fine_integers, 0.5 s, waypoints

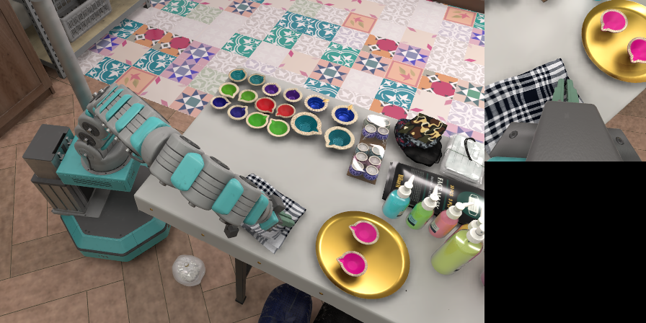R 698 -306 19, 50 30 -81, 50 -87 -1, 5. Camera 642 -753 856, -8 59 -80, 99 14 0
69819,-30555,1855,-27482,-7324,-8837,481

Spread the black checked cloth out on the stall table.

69835,-30558,1799,-27492,-7326,-8829,0
